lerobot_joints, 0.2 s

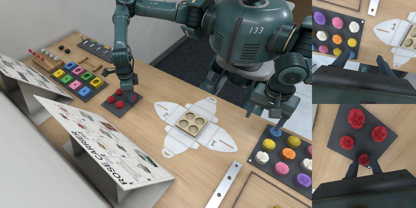R joints 113 55 -119 103 -79 77 -92, 460 -284 28, 1 1 -100, -70 -71 -1, 34. L joints 127 58 -110 128 -69 88 -114, 338 216 118, 1 1 -100, 0 -100 -1, 79. Torso joints 255. Base. Camera 806 226 659, -45 -47 -76, -64 76 -9
{"right_j1.pos": 113.0, "right_j2.pos": 54.9, "right_j3.pos": -119.1, "right_j4.pos": 102.6, "right_j5.pos": -79.3, "right_j6.pos": 77.1, "right_j7.pos": -92.0, "right_grip.pos": 31, "left_j1.pos": 126.6, "left_j2.pos": 58.0, "left_j3.pos": -110.4, "left_j4.pos": 128.2, "left_j5.pos": -68.8, "left_j6.pos": 87.8, "left_j7.pos": -113.8, "left_grip.pos": 72, "t1.pos": 254.6, "forward.pos": 0.0, "left.pos": 0.0, "turn_left.pos": 0.0}

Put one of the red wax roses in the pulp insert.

{"right_j1.pos": 113.0, "right_j2.pos": 54.9, "right_j3.pos": -119.1, "right_j4.pos": 102.6, "right_j5.pos": -79.3, "right_j6.pos": 77.1, "right_j7.pos": -92.0, "right_grip.pos": 25, "left_j1.pos": 126.6, "left_j2.pos": 58.0, "left_j3.pos": -110.4, "left_j4.pos": 128.2, "left_j5.pos": -68.8, "left_j6.pos": 87.8, "left_j7.pos": -113.8, "left_grip.pos": 72, "t1.pos": 254.6, "forward.pos": 0.0, "left.pos": 0.0, "turn_left.pos": 0.0}
